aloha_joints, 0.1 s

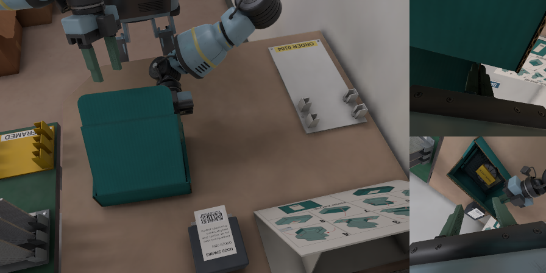R joints 139 25 -81 104 84 -97 23, 527 -69 300, 45 0 -89, -74 57 -37, 56. L joints 123 15 -124 107 -2 -89 126, 623 55 121, 100 -1 -8, 1 100 -5, 2. Torso joints 359. Base. Camera 1015 36 799, -48 11 -87, 23 97 0
[2.154, 0.264, -2.171, 1.867, -0.041, -1.562, 2.202, 0.02, 2.429, 0.428, -1.417, 1.816, 1.471, -1.692, 0.406, 0.51, 0.359, 0.000, 0.000, 0.000]

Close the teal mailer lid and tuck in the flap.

[2.152, 0.263, -2.172, 1.864, -0.046, -1.564, 2.206, 0.00, 2.415, 0.383, -1.415, 1.680, 1.502, -1.685, 0.163, 0.51, 0.359, 0.000, 0.000, 0.000]
